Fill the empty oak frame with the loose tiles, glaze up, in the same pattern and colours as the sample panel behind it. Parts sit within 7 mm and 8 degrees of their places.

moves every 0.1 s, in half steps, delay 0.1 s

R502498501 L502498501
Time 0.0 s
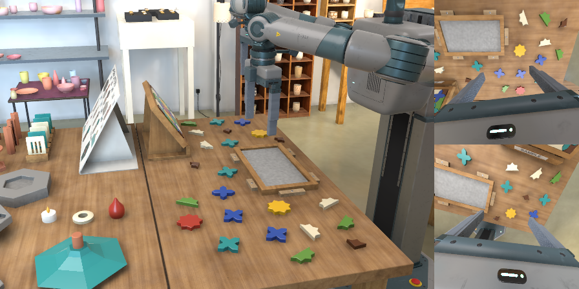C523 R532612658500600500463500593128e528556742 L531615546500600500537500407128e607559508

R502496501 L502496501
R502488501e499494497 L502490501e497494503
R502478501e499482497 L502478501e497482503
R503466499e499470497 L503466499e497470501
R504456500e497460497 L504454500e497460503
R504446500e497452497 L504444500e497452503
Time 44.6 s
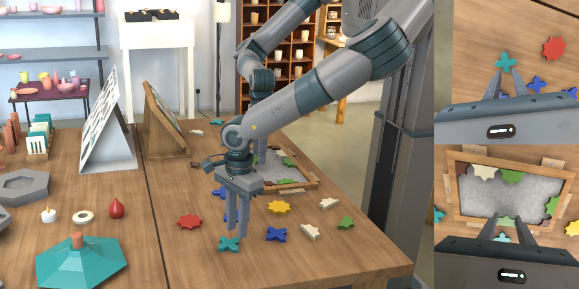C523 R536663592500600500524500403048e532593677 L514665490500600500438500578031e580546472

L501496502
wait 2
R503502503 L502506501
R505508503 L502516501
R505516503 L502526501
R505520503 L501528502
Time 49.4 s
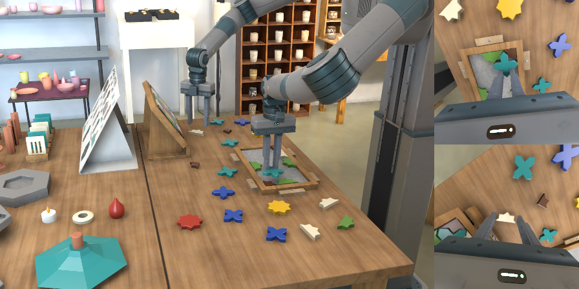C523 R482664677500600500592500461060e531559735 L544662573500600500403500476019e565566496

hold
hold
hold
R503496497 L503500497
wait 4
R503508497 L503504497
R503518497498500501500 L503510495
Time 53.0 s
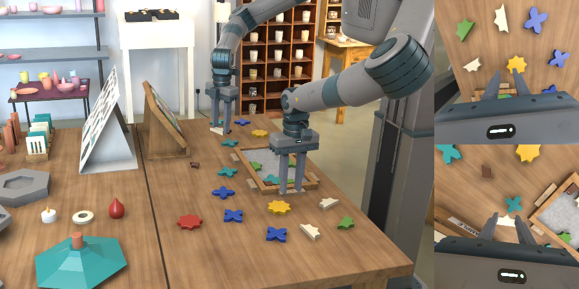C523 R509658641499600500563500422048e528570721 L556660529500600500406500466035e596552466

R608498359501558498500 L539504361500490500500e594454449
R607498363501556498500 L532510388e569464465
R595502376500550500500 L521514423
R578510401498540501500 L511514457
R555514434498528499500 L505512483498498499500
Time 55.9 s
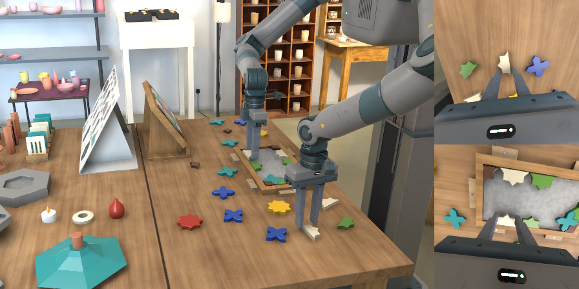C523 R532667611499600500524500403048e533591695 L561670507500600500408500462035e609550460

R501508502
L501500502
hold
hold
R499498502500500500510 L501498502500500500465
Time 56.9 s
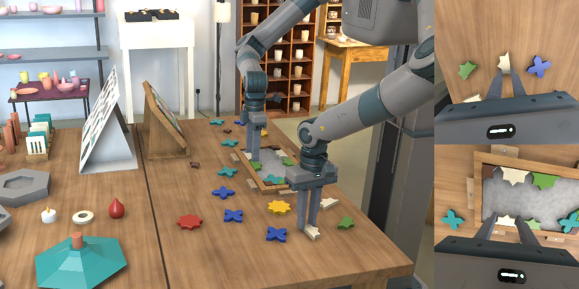C523 R532669611499600500524500403056e534591695 L561671507500600501408500462023e608550460

R493450527500494500500 L496442514498502499500
R484448568500484500500 L491424535
R474460611500474500479 L480426567498504499500e461484508
R466476644500466500500 L466444603500506500500e429504526
R460488663501462498500 L456468633500508500500e398526547
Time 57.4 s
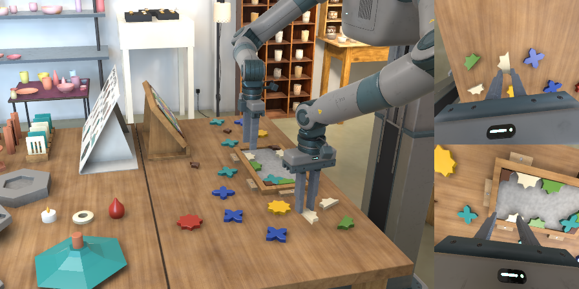C523 R528660624499600500535501406035e531583709 L559659515499600500407500463023e605547460

R458496671501460498500 L451484651500510500500e381542565
R458498671501460498500 L449494658500510500500e373548580
R458498671500458500500 L449496660500510500500
R459496669500458500500 L449498660500510500500
R459498669500460500500 L449496660500510500500
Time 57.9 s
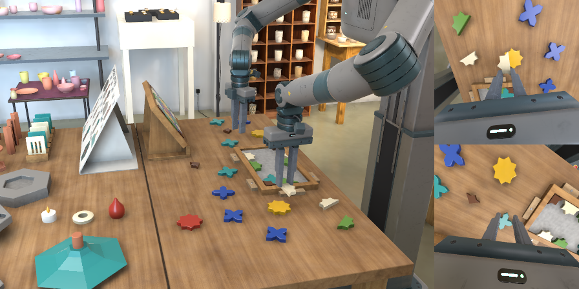C523 R520660658500600500559500420035e537567737 L548657546500600500405500470023e581555475

R464502652500464500500 L451498661502508501500
R471508623502472501500 L450498656502508501500e397536623
R482512584502480501500 L456502639501508502500e411528615
R490514545 L464508612e432524600
R497514520 L475514576501504502500
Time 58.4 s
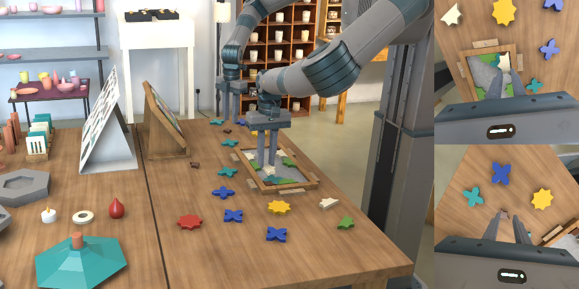C523 R514662681500600500573500432035e544557751 L538658575500600500403500475023e561563498

R501510504500498500500 L487516540502502501500
R502508499 L496514515
R503506497 L503512505
L504510501
R502502499 L502508499
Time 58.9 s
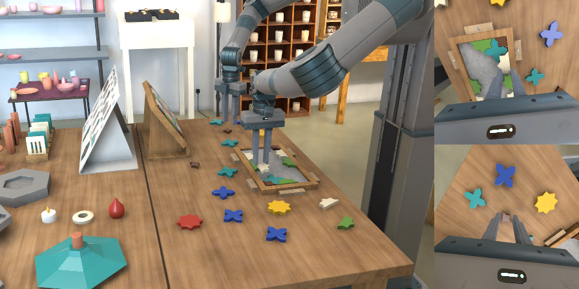C523 R514664681500600500574500433035e545558750 L537661580500600501403500476023e559565503

hold
hold
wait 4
R503498497 L503498497
hold
hold
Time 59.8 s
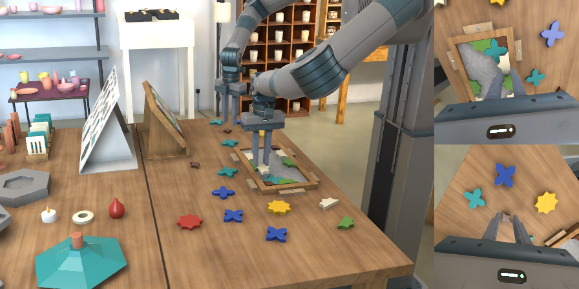C523 R514664681500600500574500433035e545558750 L537662580500600501403500476023e560566503

R503496497 L503500497
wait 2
L502498499
R502500499
R500508500 L502502501498500499500
R499518502 L502508501
R499526502 L502514501
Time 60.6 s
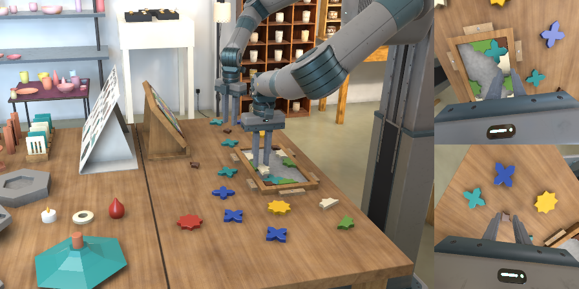C523 R514665681500600500574500433035e545558750 L537662580500600500403500476023e560566503

R500530500 L502518499
R501526498e493512488 L502520499
R502520499e492508490 L502520499
R502512499 L502518499
R502506499 L502514501
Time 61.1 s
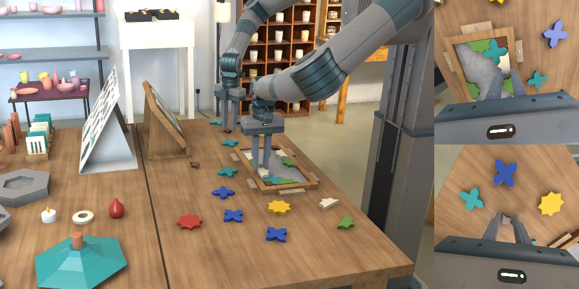C523 R514670681500600500574500433035e544560748 L537666580500600500403500476023e560568505

hold
R502500499
hold
hold
hold
R502498499500500500465 L502498499500500500510
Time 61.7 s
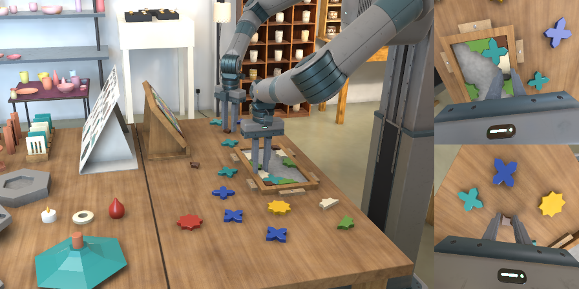C523 R514671681500600500574500433035e544561748 L537668580500600500403500476023e560569505

L502498499500500500508
hold
hold
R502484499 L501486496
R502460499 L500464494500502500500
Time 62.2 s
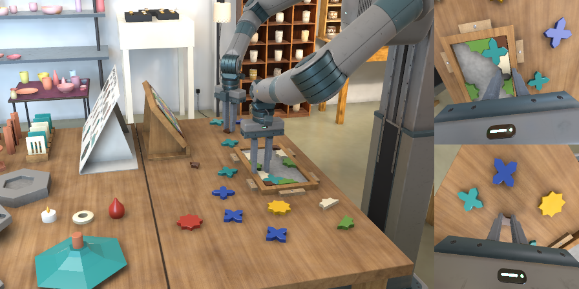C523 R514671681500600500574500433023e544561748 L537667580500600500403500476031e560569505

R505436481500506500500 L492452469500516500500
R515420452500514500500 L480454428500538500500
R526428412500526500500 L466468385500562500500
R537450371500536500500 L456482356500580500500
R542474342500546500500e446566401 L450492340500588500500e528418420
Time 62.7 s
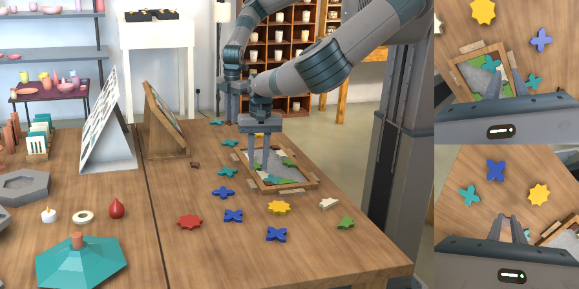C523 R516659670500600500566500425023e541560746 L532660566500600499400500504031e562558494

R549490327500552500500e444580377 L446496332500592500500
R550496323500554500500 L446496332500594500500
R551496323500552500500 L449498335500592500500
R547500341500548500500 L454500353500584500500
R539508370499540502500 L463508382500568500500
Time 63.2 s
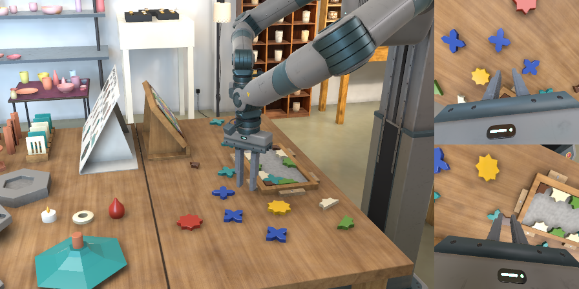C523 R525658636500600500536500407023e532577720 L521660533500600500421500561031e568545481

R528514410499528502500 L476514419500546500500
R515516450 L487514455499526502500
R508516479 L494512482
R503514495 L501510498
R502510501 L502508501
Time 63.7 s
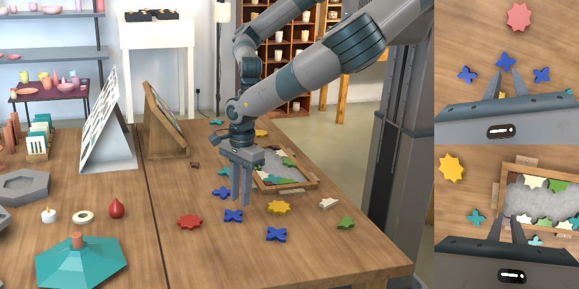C523 R529661624500600500524500403023e532584709 L518663523500600500435500576031e570545479

R501506502 L501508502
R501504502
hold
hold
hold
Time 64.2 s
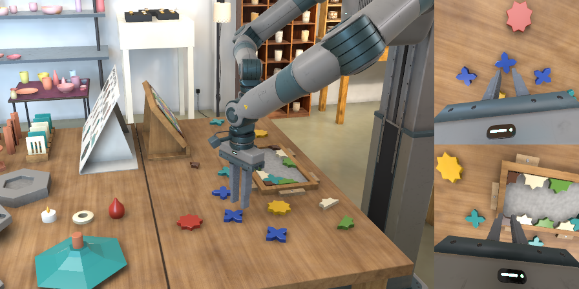C523 R529662625500600500524500403023e532584709 L518664523500600500435500576031e570545480

hold
hold
L503498503
R501500502
L501498504
L501498502
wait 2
R502502501501502498500 L502508501
R502508501 L504520501501500498500
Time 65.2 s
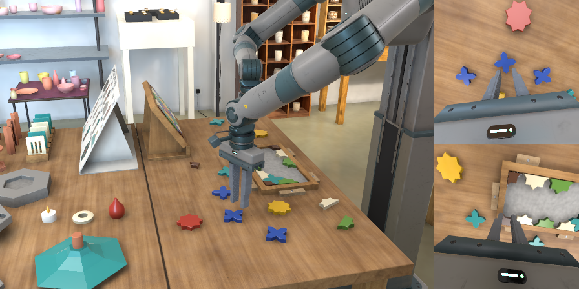C523 R529662625500600500524500403023e532584709 L518664523500600500435500576031e570546480

R502514501 L504530501
R502518501 L502532501
R502518501 L502528501
R502518501 L502522501e493512512
R502516501 L502514501
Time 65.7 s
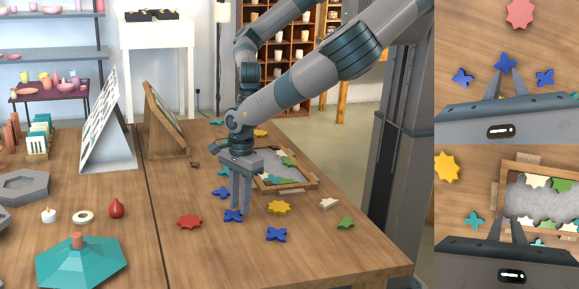C523 R529665625501600500523500403023e533586708 L518670523501600500435500576031e570550482

R502512501 L502508501
hold
R502502501
hold
hold
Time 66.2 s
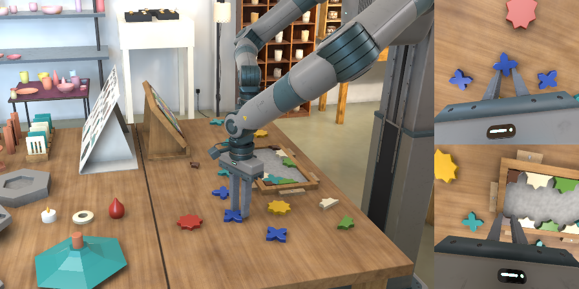C523 R529668625501600501523500403023e534586708 L518672523501600500435500576031e569550482

R501498502500500500510 L501498502500500500469
R501498502500500500508
hold
L502498501
R500488500 L502486501
